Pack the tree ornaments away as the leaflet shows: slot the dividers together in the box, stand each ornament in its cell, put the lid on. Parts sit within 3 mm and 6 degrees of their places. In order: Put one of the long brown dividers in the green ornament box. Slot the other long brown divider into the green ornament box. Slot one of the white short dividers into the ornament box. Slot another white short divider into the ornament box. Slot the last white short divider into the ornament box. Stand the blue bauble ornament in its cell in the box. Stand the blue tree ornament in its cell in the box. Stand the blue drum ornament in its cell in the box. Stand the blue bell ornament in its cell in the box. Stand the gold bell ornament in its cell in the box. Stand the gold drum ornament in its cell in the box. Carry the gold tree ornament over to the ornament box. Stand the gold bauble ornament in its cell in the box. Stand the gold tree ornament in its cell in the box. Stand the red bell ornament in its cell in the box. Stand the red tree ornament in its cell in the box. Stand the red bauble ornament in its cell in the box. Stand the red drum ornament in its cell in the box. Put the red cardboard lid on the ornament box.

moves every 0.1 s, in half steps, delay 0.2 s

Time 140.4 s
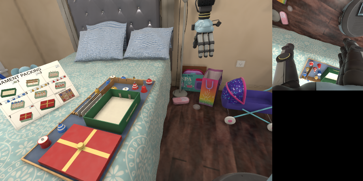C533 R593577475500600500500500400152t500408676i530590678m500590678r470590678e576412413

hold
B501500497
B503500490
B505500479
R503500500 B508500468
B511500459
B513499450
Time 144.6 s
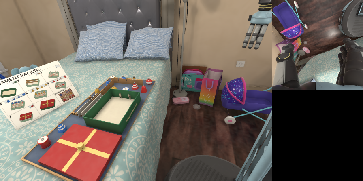C533 R681577483500600500429500429152t500408676i530590678m500590678r470590678e625412451

R419480506496496498500t500510500i500490500m500490500r500490500
R403476506496496498500t500510499i500490499m500490499r500490499
R398474507496494500500t500509499i500490499m500490499r500490499e430460511
R399474506496494500500t500507500i500490500m500490500r500490500e428462509
R399476505496494500500t500507500i500490500m500490500r500490500
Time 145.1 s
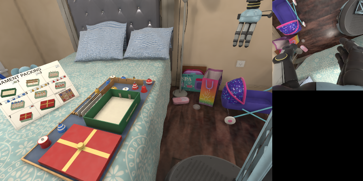C533 R662573484502600498432500427134t500419676i530577678m500577678r470577678e613406454

R396476507496494500500t500507500i500490500m500490500r500490500
R394476507496494500500t500507500i500489500m500489500r500489500
R396474507496494500500t500508499i500489500m500489500r500489500
R399476506496494500500t500508499i500489500m500489500r500489500
R399476506496494500500t500509500i500489500m500489500r500489500e416476496
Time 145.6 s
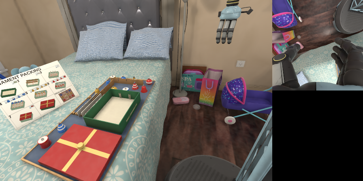C533 R635566486503600496436499423108t500430676i530561678m500561678r470561678e592396456

R397476505496494500500t500509500i500489500m500489500r500489500e414478493
R398476507496496500500t500510500i500488500m500488500r500488500e408480491
R396476507496494498500t500510500i500488500m500488500r500488500e407482486
R396476507496494498500t500510500i500488500m500488500r500488500
R399476506496494500500t500510500i500489500m500489500r500489500
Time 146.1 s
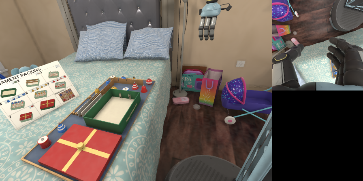C533 R607560488504600493440497420078t500442676i530544678m500544678r470544678e568389455

R398476507496494500500t500511500i500489500m500489500r500489500
R398476508496494498500t500512500i500489500m500489500r500488500
R396476507496494498500t500512500i500490500m500490500r500490500
R397476505496494500500t500512500i500495500m500495500r500495500e423490468
R399476506498494500500t500512500i500496500m500496500r500497500e430490467
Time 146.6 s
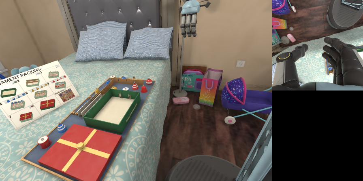C533 R579553490506599491445496417046t500458676i530527678m500527678r470526678e543386449

R400476508498494498500t500512500r500498500e428494465
R396476507496494498500t500502500e428496463
R394476507496494498500t500507498i500495499m500495499r500495499
R398476508496494498500t500503500i500499500m500499500r500499500
R398476507498494500500t500502500
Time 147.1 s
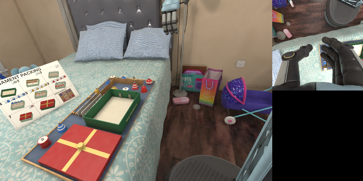C533 R551546492508599489449495414027t500471676i530522678m500522678r470522678e522384439

R399476506498494500500t500507498i500498499m500498499r500497499
R399476506496494498500t500501500i500502500m500502500r500502500
R396476507496494498500t500502500e433518459
R396478507498494498500e436520460
R397478505498494500500t500500501e448518465
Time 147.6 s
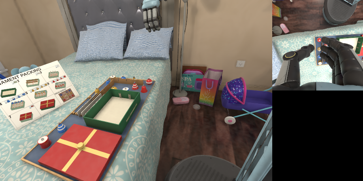C533 R523539494511598487454493411020t500476675i530520677m500520677r470520677e504385429

R401476506498496500500
R400476508498496498500e446530463
R398478507496494498500e448536465
R395478505496494498500
R398476508498494500500
